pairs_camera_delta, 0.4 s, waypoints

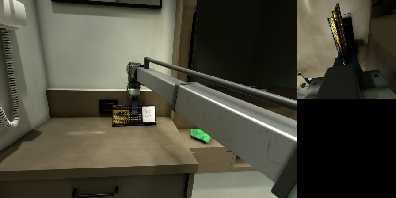R -75 67 757, -2 99 15, -17 -15 97, 25. Camera 1172, 3 -96 -26

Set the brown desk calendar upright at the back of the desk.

position x=+0 y=+0 z=-1 rotation rx=-0.6 ry=+0.0 rz=-0.1 grip=-5
